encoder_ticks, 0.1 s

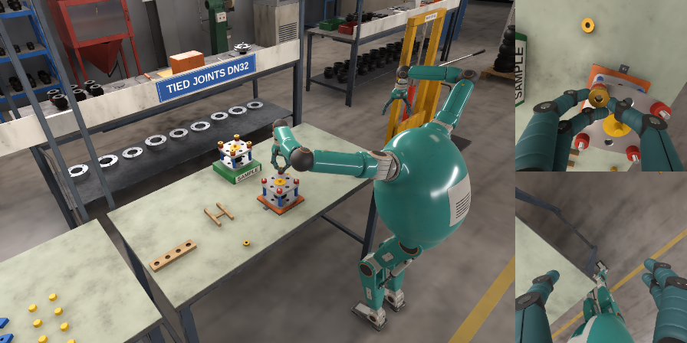R joints 28 123 -2 111 123 -86 155, 366 -411 221, 0 0 -100, -66 -75 1, 121, tips 0 -70 145, 12 68 146, -12 68 147. L joints 105 90 -82 99 -76 87 -133, 483 378 141, 1 0 -100, -97 -26 -1, 7, tips 0 15 144, 12 -22 147, -12 4 138. Torso joints 442. Base. Camera -564 1326 1111, 65 -50 -57, -63 -77 -5
2368,3452,2022,3308,3447,1068,3817,121,0,-70,145,12,68,146,-12,68,147,3239,3066,1117,3170,1182,3037,534,7,0,15,144,12,-22,147,-12,4,138,442,0,0,2048

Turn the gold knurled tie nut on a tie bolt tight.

2363,3451,2025,3305,3447,1068,3815,120,0,-69,145,12,68,147,-12,68,147,3239,3058,1118,3162,1187,3038,526,0,0,12,142,12,-18,145,-12,2,139,442,0,0,2048
